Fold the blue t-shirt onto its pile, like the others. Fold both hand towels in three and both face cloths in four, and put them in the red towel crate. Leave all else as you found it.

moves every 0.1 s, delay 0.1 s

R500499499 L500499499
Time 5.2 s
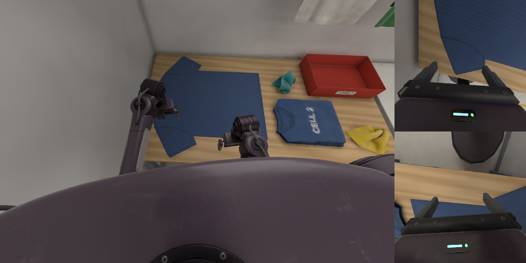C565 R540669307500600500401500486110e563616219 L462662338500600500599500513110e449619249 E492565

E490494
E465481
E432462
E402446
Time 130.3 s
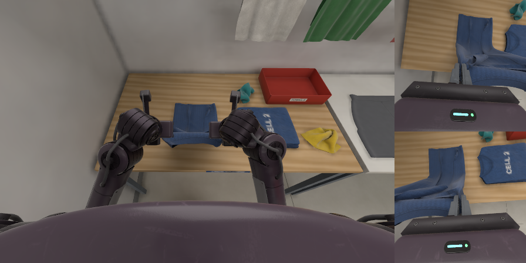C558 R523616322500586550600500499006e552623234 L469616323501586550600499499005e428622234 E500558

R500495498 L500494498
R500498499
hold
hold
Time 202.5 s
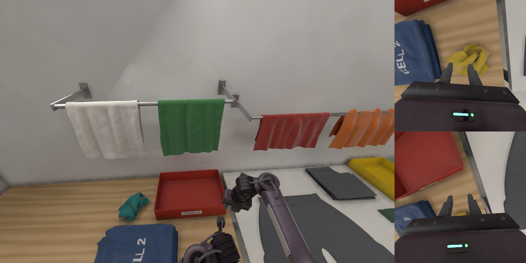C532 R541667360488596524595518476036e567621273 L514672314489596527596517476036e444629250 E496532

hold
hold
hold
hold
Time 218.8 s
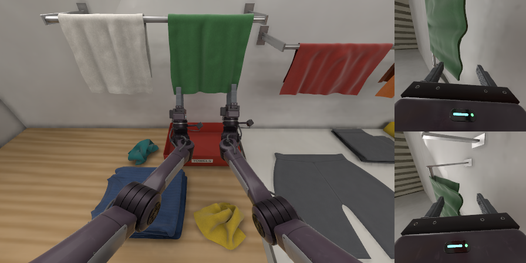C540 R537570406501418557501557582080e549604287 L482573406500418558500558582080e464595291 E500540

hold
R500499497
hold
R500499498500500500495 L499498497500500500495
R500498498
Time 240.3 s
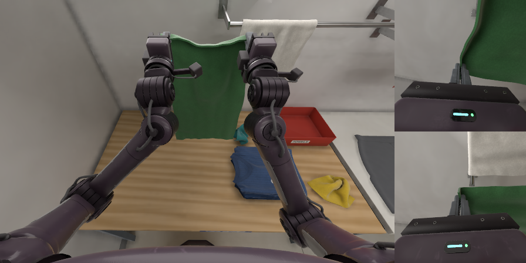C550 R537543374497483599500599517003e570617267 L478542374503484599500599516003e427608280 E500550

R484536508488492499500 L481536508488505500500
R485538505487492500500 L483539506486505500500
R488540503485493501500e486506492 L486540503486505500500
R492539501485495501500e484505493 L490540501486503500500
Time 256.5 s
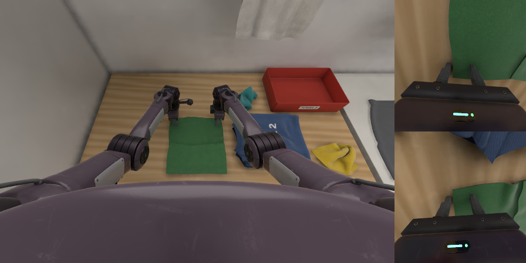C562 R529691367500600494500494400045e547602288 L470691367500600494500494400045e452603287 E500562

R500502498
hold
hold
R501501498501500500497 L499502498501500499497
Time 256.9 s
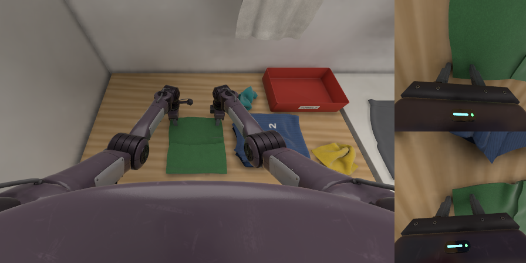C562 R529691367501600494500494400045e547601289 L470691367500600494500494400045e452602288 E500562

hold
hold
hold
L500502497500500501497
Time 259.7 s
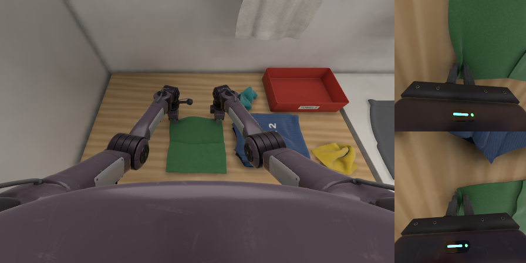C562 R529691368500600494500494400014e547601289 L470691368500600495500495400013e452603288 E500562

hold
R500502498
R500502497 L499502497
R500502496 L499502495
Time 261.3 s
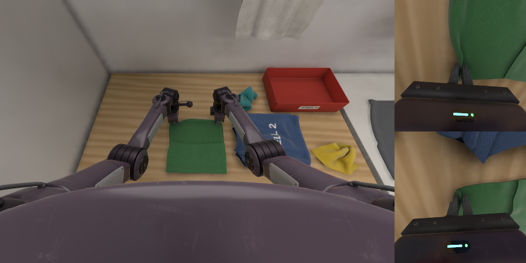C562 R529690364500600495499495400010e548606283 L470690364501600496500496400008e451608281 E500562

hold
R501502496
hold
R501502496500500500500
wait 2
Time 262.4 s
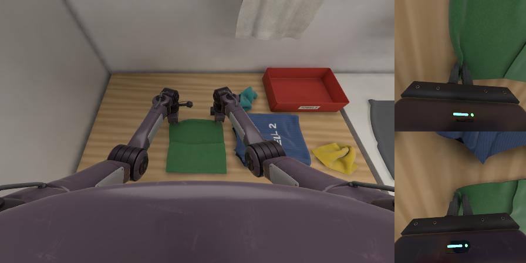C562 R529690364500600495499495400010e548606283 L470690363501600496500496400008e451608281 E500562

hold
hold
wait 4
R501502495 L499501496
R501499493 L499499495
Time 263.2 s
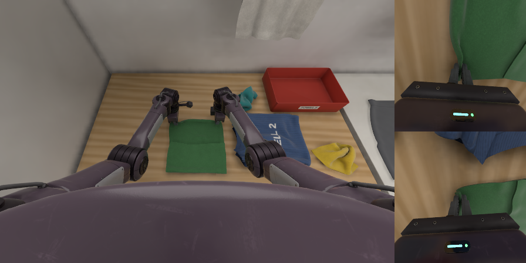C562 R529690364500600495500495400007e548606283 L470690364501600496500496400008e451608281 E500562

R501496490501500500500 L499495493501500501500
R501492487502500500490 L500491490
R501486484502500500500 L500486486502500500500
R500482482503500500500 L499482483503500500495
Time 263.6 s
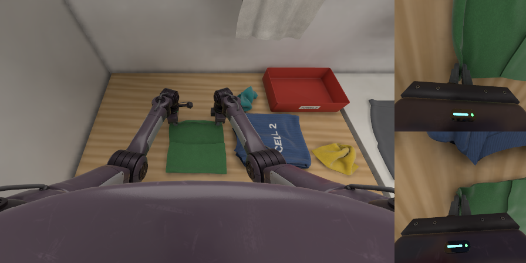C562 R529688361500600497499497400005e549610276 L470688361500600497500497400007e450611276 E500562

R500481480504500499500 L499481480504500500500
R500481480504500499500 L500481479504500500500
R500482480504500500500 L500482479505500500500
R501483479505500500500 L500482479505500500500
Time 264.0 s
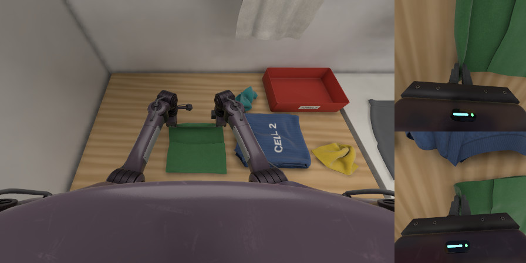C562 R529680353501600503499503400004e552617264 L470680354500600503500503400005e448617264 E500562

R501483478506500500500 L500482478506500500500
R500482477507500500500 L500483477507500500500
R500484476507500500500 L499485476507500500500
R500487477508500500500 L499487477507500500500
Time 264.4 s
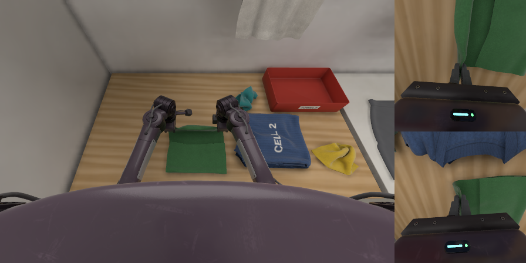C562 R529672344500599512500512401004e555621251 L470672344500599512500512401004e445621250 E500562

R501492478508500500500 L500492478508500500500
R501497478508500500500 L500497478509500500500
R500504478509499501500 L500503478509500500500
R499509478509499502500 L500509478509500499500
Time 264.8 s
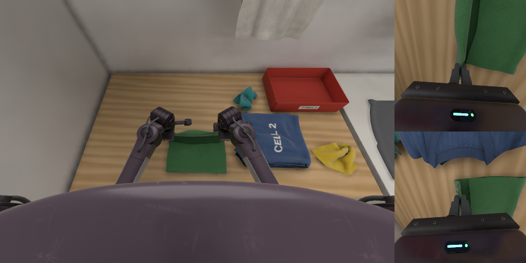C562 R529668335501597524499524403004e564622238 L470669335500597524500524403004e436622238 E500562

R499512477509499502500 L501513477509501498500e469492476
R500515478510499502500e538489484 L501515477509501498500
R501516479510499502500e538486489 L500515478509501498500
R500515479509500501500e535485495 L500515479509501499500
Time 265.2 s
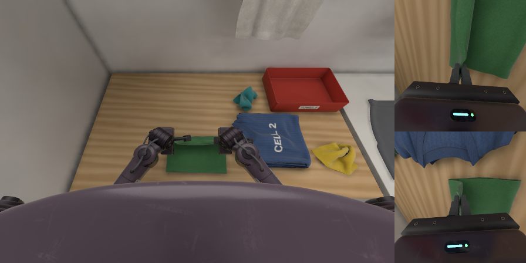C562 R529674325498593537500537407004e580618229 L470674325503593537500537407004e421618228 E500562

R500514478508500501500e530486499 L500515479508500499500
R501514478507499501500e525487500 L500514479508500499500
R501514479507499501500 L501513479507501499500
R501513481506500500500 L500513480506501500500
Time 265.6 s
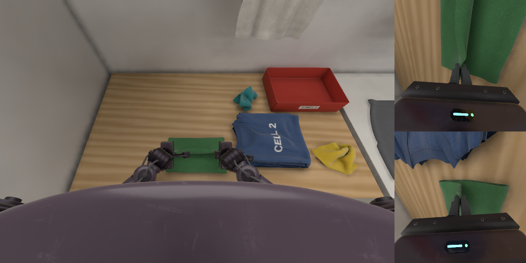C562 R529680316496588548500548412004e594612228 L470680316505588548500548412004e408612226 E500562

R501511484505500500500 L500511483506500500500
R501508487504500500500 L500509487505500500500
R501506491503500500500 L501506492
R500504494502500500500 L501504495501500500500
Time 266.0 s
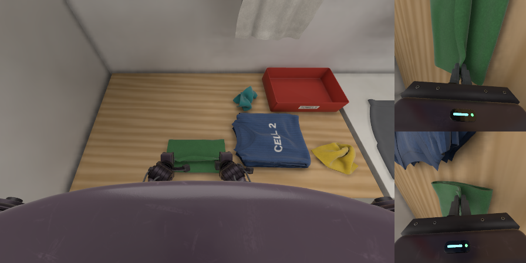C562 R529685309495584555500555416004e597610227 L470685309505583555500555417004e404610224 E500562

hold
hold
L500499499
hold
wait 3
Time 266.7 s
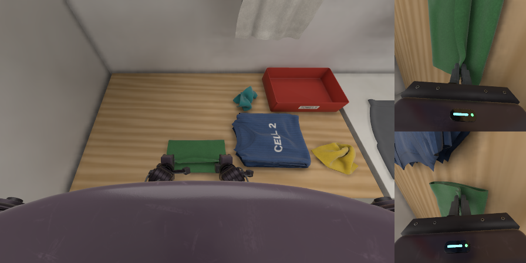C562 R529686308495583556500556417004e597610226 L470686308505583556500556417004e404610224 E500562

L501500500
hold
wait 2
R500499497501500500500 L500499497501500500500
R500498494 L500498495502500500500
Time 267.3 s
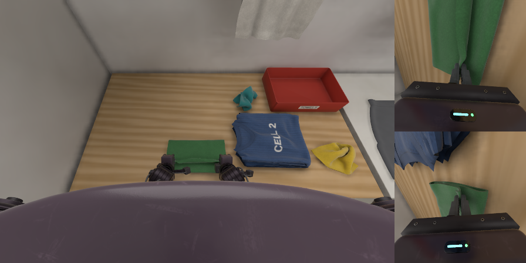C562 R529686308495583556500556417004e597610226 L471687308505583556500556417004e404610224 E500562

R501497491502500500500 L500497493502500500500
R501497491503500500500 L500497491502500500500
R501498493 L499498492502500500500
R500498494501500500500 L499498495502500500500
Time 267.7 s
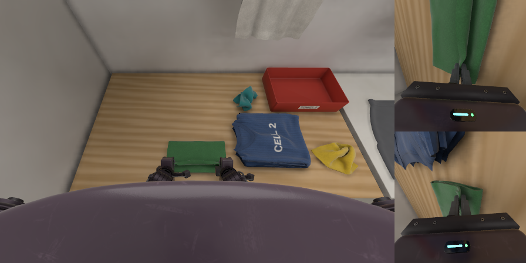C562 R529685304495581558500558419004e598609225 L471686305506581558500558419004e404609223 E500562

R500499496501500500500 L500499497
hold
hold
R500499499
hold
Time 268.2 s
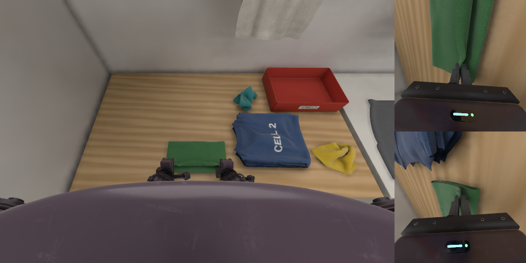C562 R529685303495581558500558419004e598608224 L471685304506581559500559419004e403609222 E500562

R500499499501500500520 L500499499500500500520
hold
R500499499 L500499499
hold
L500499499
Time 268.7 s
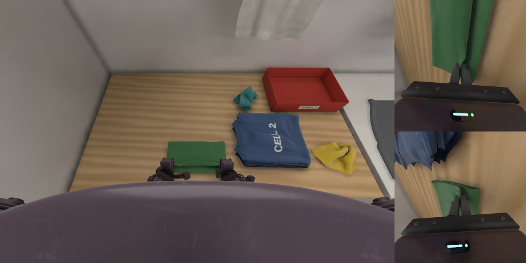C562 R529685303495581559500559419007e598608224 L471685304506581558500559419004e403609222 E500562

hold
hold
R500499499 L500499499
hold
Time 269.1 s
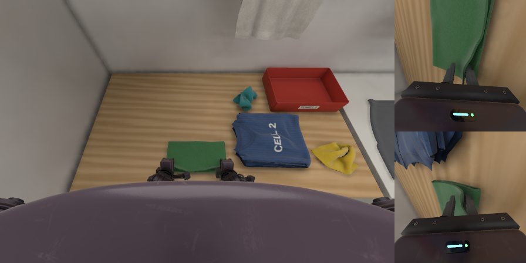C562 R529685303495581559500559419024e598608224 L471685304506581559500559419024e403609222 E500562

R500498498 L500498498
hold
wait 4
R500499500
L500499499
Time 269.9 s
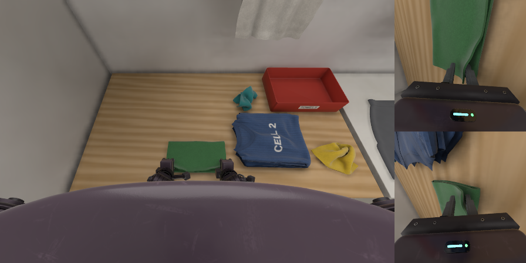C562 R529684303495581559500559419024e598608224 L471685304506581559500559419024e403608222 E500562

hold
hold
R500499496499500500500 L500499496
R500499492498500500500 L500499492499500500500
R500498488497500500500 L500498486497500500500
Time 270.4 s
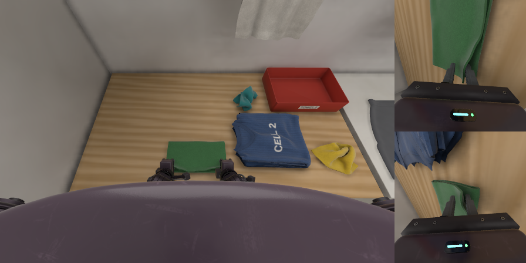C562 R529684302495581558500558419024e598608224 L471684303506581558500558419024e403608222 E500562

R500497484495500500500 L500497483494500500500
R500494482492500500500 L500495482492500500500
R500493483489500499500 L499493483490500501500
R500492487487500499500 L500491486487499501500
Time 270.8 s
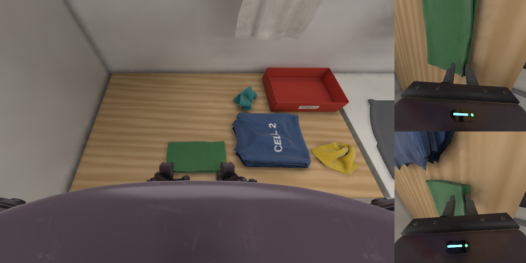C562 R529682296495587550500550413024e600606223 L471683296505586550500550413024e401606220 E500562

R499490490486501499500 L501490490486499501500
R500489495486501498500 L501490495486499502500
R500490498487500498500 L500490498487500502500
R500491500488500498500 L500490500487500502500
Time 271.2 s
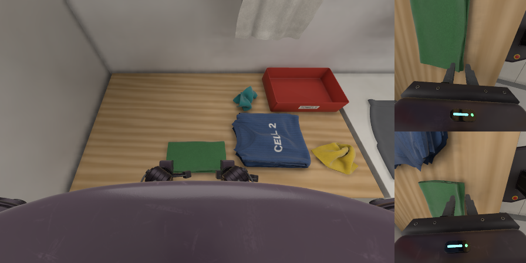C562 R529678292498595531500531405024e598607220 L471679293503595531500531405024e403607218 E500562

R500491500488501498500 L499491500488499502500
R501493500491501499500 L499493500491499501500
R500496500494500499500 L500496500494500500500
R500498500
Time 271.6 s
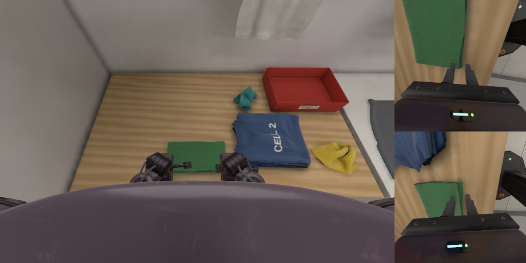C562 R529675293500599516500516401024e584612212 L470675293501599515500515401024e416612212 E500562

hold
hold
L500499499
R500499499500500500531 L500499499500500500531
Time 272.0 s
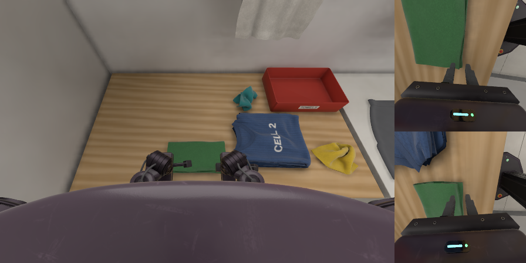C562 R529675293500599514500514401024e582613212 L470675293501599514500514401024e419613211 E500562

R498500500 L502500500
R496502501 L504502502
R494504503 L507504504
R491506504499500500500 L508506504499500501500
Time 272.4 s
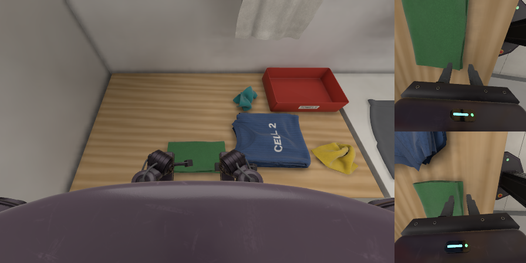C562 R528676294500599514500514401037e582614213 L472676294501599514500514401045e419613213 E500562

R490508504 L509508505
R491509505 L509509504
R492509504 L508509504
R494509503 L506509503
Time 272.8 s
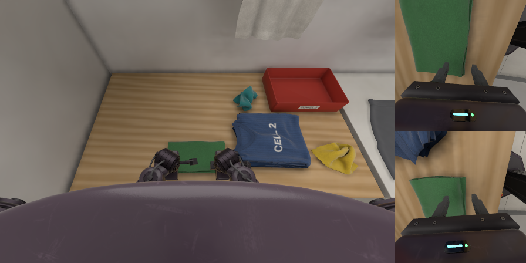C562 R524679296501599513500513401055e579616217 L476680296500599513499513401055e421616217 E500562

R496510503 L504510502
R497510503 L503511502499500499500
R499511502499500500500 L501511502
R500512501 L500511501500500500500
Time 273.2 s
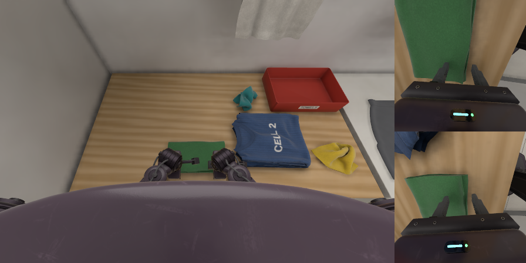C562 R523684298500599513500513401055e578617220 L477685298500599512500512401055e424617219 E500562

R500511502 L500511501
R500511502 L500511501
R500508501 L500508500
R500505500 L500505499
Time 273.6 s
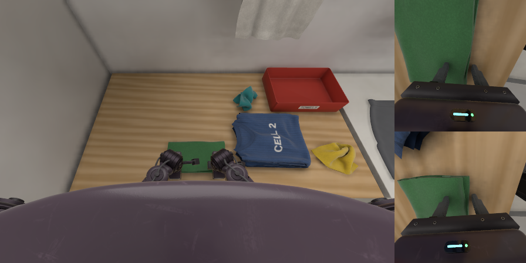C562 R523689299501599512500512401055e575618220 L477689298500599512500512401055e425618220 E500562

L500503499
hold
R500501499500500500500
hold
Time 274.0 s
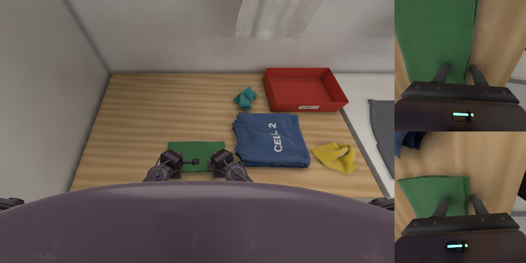C562 R523690299500599513500513401055e575618221 L477690299500599513500513401055e425618221 E500562

R501502499500500500497 L500502499500500500497
hold
R500501499499500500500
hold
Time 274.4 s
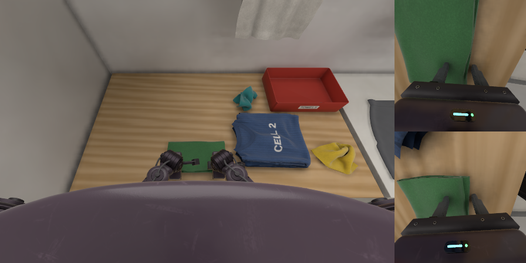C562 R523690299500599513500513401055e576618221 L477690299500599513500513401055e425618221 E500562

hold
R501502498499500500497 L500502498499500500497
hold
R501501498500500500497 L499502498499500500497
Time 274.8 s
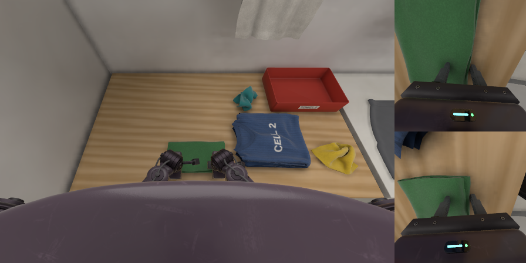C562 R523690299500599513500513401050e575618221 L477690299500599513500513401049e425618220 E500562

hold
R501502497499500499497 L500502497499500500497
hold
R500502498499500500497 L499503497499500501497
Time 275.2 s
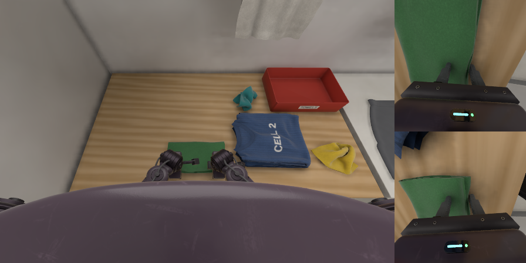C562 R522690299500599513500513401044e575618221 L477690299501599513500513401044e425618220 E500562

hold
R501502497499500500497 L499502497499500500497
hold
R500502497499500499497 L500503496499500500497
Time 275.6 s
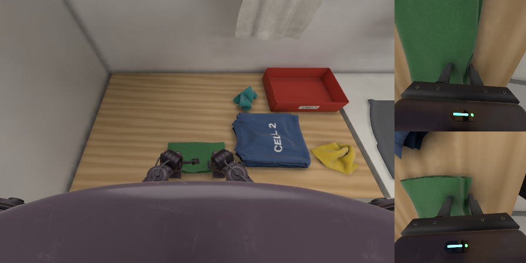C562 R523690299500599513499513401039e575618220 L477690299500599514500514401039e425618220 E500562

hold
R501502497499499500497 L499503497499500500497
hold
R501502497499500500497 L499503497498500501497
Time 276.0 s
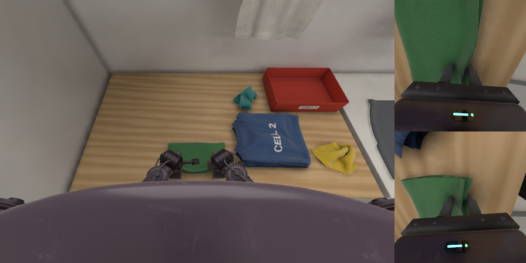C562 R523690299500599513500513401034e575618221 L477690299501599514500514401034e425618220 E500562

hold
R500503498499500500497 L499503496499500500497
L499503496499500500500
R501502497499500499497 L499503496499500500497
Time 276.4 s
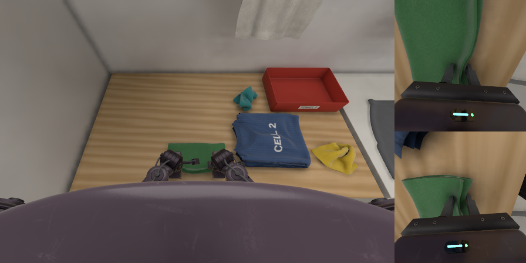C562 R522690299500599513500513401029e575618220 L477690299501599514500514401030e425618220 E500562

hold
R501503498499500500497 L499503497498500501497
hold
R501503497499500500497 L499503497499500500497
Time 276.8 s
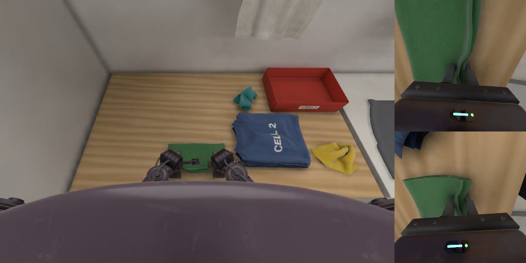C562 R523690299500599513500513401025e575618221 L477690299500599513500513401025e425618220 E500562

hold
R500503497499500499497 L499503496499500500497
hold
R501503497499500500497 L499504497499500501497
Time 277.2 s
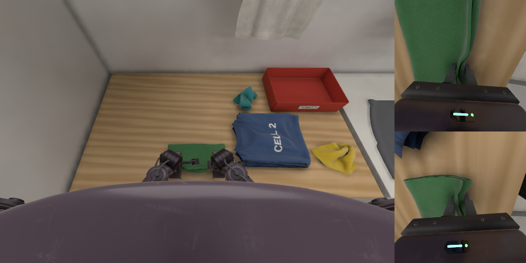C562 R522690299500599513499513401021e575618221 L477690299501599514500514401021e425618220 E500562

hold
L499503496498500500497
hold
hold
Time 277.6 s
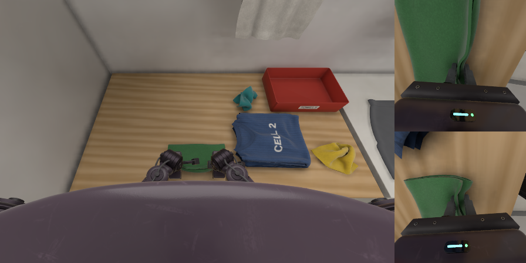C562 R523689299500599513499513401019e575618220 L477690299501599513500513401018e425618220 E500562

L499504497
R501503498 L499504498
R501503499 L499503499
R501502500499500499497 L499503500
R501502501 L499503501499500501497
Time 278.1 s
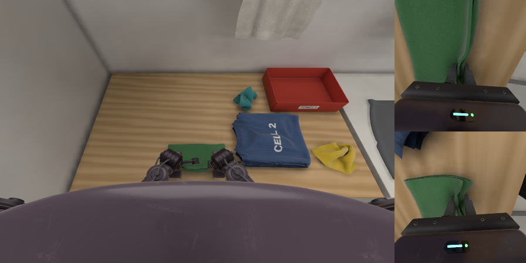C562 R523689300500599513499513401019e575618221 L477690300501599513500513401017e426618220 E500562

R501503502 L499503502
R501502503 L499503502
R501502503500500500497 L499503502
R500502503 L499503503
